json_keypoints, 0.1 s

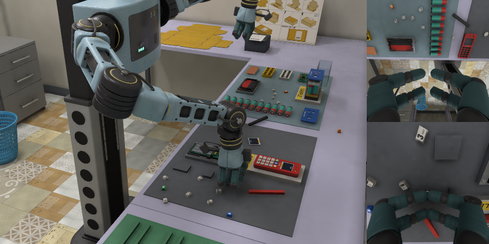R 500 -224 805, 12 0 -99, 1 100 0, 0, tips 19 -8 109, 19 7 109, -19 6 108, -19 -7 108. L 350 338 1050, -12 0 -99, 0 -100 0, 7, tips 19 12 109, 19 -12 109, -19 -12 109, -19 12 109. Base. Camera 713 -1099 1492, -34 81 -48, 92 39 0
{"right": {"points": [486.0, -224.1, 924.5, 500.4, -234.0, 805.3, 500.5, -214.0, 805.4], "thumb": [18.6, -7.9, 108.7], "index": [18.6, 7.0, 108.7], "middle": [-18.6, 6.1, 108.4], "ring": [-18.6, -7.0, 108.4]}, "left": {"points": [364.2, 337.9, 1168.7, 349.9, 324.1, 1049.6, 350.0, 351.5, 1049.5], "thumb": [18.6, 11.9, 108.9], "index": [18.6, -11.6, 108.7], "middle": [-18.6, -11.7, 108.7], "ring": [-18.6, 11.8, 109.0]}, "base": [0.0, 0.0, 0.000]}

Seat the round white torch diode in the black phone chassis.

{"right": {"points": [485.9, -224.1, 926.0, 500.3, -234.0, 806.9, 500.4, -214.0, 806.9], "thumb": [18.6, -5.6, 108.0], "index": [18.6, 4.1, 107.2], "middle": [-18.6, 4.7, 107.1], "ring": [-18.6, -5.6, 107.2]}, "left": {"points": [363.9, 337.9, 1168.9, 349.7, 324.1, 1049.7, 349.7, 351.3, 1049.7], "thumb": [18.6, 12.4, 108.9], "index": [18.6, -11.7, 108.8], "middle": [-18.6, -11.7, 108.9], "ring": [-18.6, 12.0, 109.1]}}
